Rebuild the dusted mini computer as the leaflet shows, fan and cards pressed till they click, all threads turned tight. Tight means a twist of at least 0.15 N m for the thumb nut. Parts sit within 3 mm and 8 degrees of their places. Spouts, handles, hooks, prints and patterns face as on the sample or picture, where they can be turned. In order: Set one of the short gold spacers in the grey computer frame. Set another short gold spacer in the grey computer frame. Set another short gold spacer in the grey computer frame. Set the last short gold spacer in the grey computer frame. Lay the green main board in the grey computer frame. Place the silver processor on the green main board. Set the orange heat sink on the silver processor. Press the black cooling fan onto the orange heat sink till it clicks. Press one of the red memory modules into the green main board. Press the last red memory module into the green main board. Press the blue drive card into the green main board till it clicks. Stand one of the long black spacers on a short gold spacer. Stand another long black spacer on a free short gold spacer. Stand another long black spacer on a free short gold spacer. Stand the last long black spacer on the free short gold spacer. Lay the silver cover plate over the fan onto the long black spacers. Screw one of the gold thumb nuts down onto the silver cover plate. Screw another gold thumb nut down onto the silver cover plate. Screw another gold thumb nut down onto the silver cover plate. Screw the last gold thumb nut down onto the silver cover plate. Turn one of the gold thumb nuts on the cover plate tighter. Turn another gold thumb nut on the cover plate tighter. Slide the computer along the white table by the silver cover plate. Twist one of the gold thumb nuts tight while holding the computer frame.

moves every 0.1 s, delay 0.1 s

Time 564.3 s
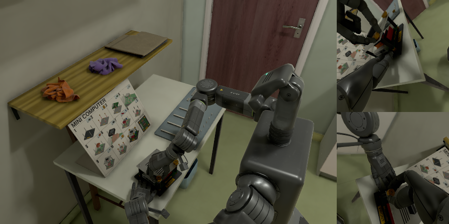C539 R490722415499600500400499492014t514532624i524560625m506562625r490543556l478542551e544668492 L472749398482598510485507401030t555396574i527357597m504347602r482355597l460377585e497695297

Li502508508
hold
Rt505520493i497491496m500490495
Rt502508498i499497499m500496499
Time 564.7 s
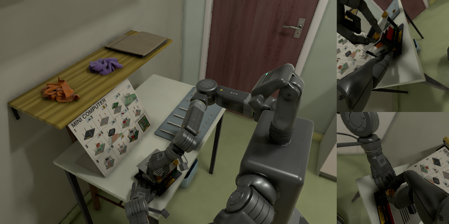C539 R490722415500600500400500492015t515531624i524560625m506562625r489543556l478542551e544668492 L472749398482598510485507401030t555396574i527357597m504347602r482355597l460377585e497695297

R499500501500499500500t499500500i501500500m500501500
R500500501500498500500t499499500i501501500m500501500
R500500501500496499500t500499500i500502500m500502500
R500499501500489499500t500499500i500502500m500502500
